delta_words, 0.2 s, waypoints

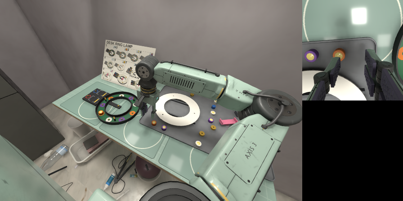R -13 437 376, -1 100 1, -85 -1 53, 38. Base. Head 28 43. Camera 520, 0 68 73, 100 0 0

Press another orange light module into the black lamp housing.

R right 22 down 11 near 5 ccw 3 B500500500
